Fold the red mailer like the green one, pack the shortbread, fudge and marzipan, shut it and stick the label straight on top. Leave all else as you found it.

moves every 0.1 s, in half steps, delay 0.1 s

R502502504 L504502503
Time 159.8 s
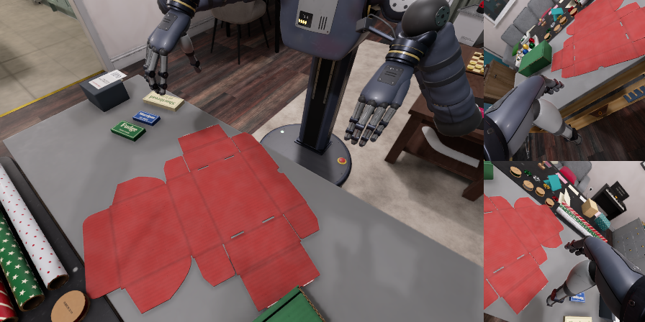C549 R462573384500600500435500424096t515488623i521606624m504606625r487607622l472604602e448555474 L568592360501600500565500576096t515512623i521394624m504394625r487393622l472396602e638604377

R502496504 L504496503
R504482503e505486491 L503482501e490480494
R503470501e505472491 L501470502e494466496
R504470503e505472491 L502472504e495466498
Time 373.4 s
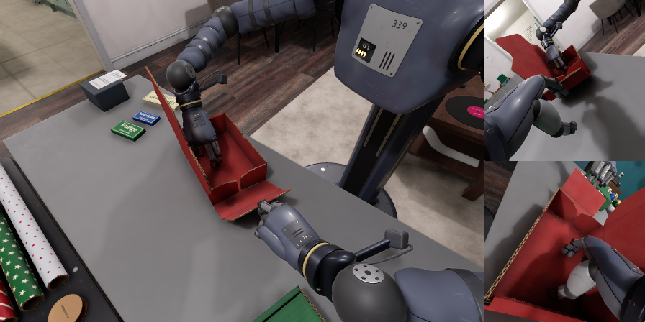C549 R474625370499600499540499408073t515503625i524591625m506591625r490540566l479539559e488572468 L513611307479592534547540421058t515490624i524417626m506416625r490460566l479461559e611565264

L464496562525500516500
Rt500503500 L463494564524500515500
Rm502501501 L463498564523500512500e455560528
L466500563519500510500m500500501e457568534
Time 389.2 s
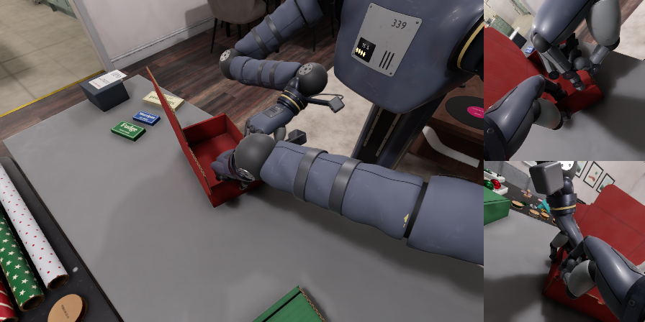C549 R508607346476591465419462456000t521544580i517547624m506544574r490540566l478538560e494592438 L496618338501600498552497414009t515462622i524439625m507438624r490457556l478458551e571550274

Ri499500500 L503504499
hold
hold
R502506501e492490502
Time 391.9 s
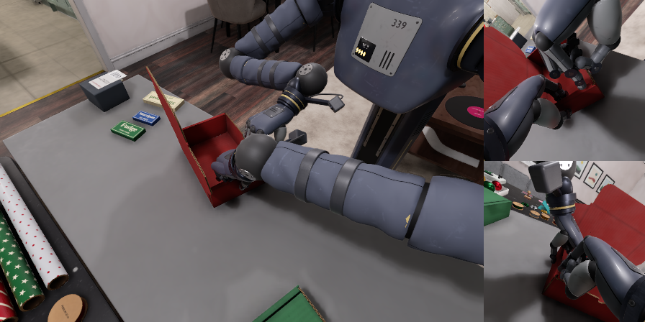C549 R508607346476590463419461456000t521544580i518546624m506544574r490540566l478538560e494592439 L496618338501600498552497415009t515462623i523439625m506438625r490457556l478458551e571550274

R498536499 Lt500489496i499507497m500506497
R500540500 Lt500490497i499507498
R500544500i499505502 Lt500491497i499506498m500505498
R498546499 Lt501491497
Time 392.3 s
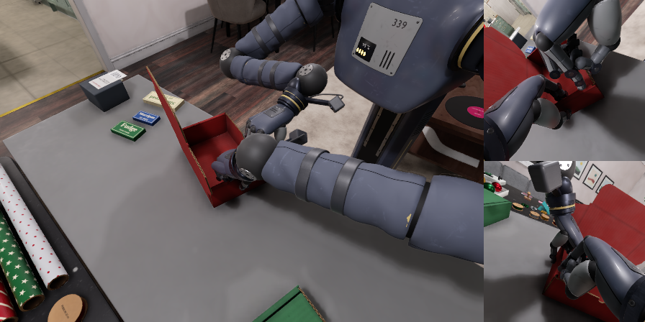C549 R509607346476589462419460456000t521544580i517547624m506544574r490540566l478538560e495592439 L496617338501600498552497415009t514463623i523439625m507438624r490457556l478458551e571550274

R496548498i499505502 Lt501490497m499505499
R496550500i499505501 Li500506499
Ri499504501 Lt502490497
Ri499502500 Lm500505498
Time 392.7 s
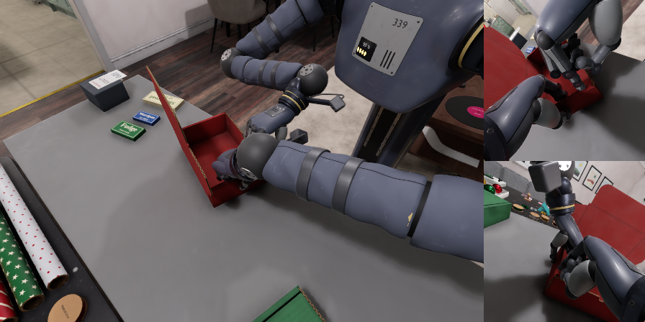C549 R509607347475589462420459457000t521544580i517549625m506544574r490540566l478538560e495593440 L496617338501600497552497415009t514463623i524440625m506438625r490457556l478458551e571550274

Ri499507502
R495550497 Lm500505498
Ri500501501 Lt503487496i499507498m500507498
R492546498 Lt504477491i498512496m499511496
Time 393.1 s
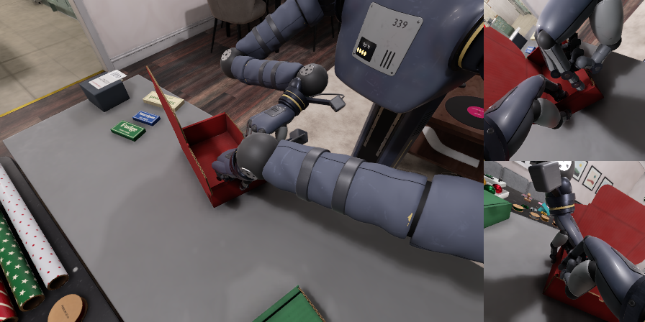C549 R509607347475589462420459457000t521544580i517550625m506544574r490540566l478538560e495593440 L496617338501600497552497415008t514463623i524440625m506439625r490457556l478458551e571550274

R491542500 Lt505473488i498514495m499513494
R493540501i499501500 Lt505473487m499513494
Li497514495m500513494
R495540502 L500504500
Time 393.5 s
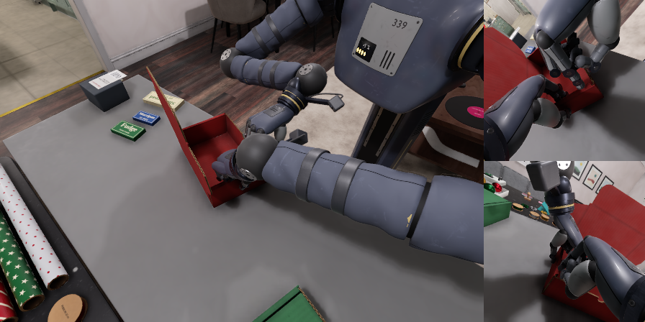C549 R508607347476589462419460456000t521544580i517548625m506544574r490540566l478538560e495593440 L496617338501600498552497415005t514461623i524441625m506440625r490457556l478458551e571550274

R494542503i499500500
R494544503i499501500
R493544505i500501500
Ri499500500
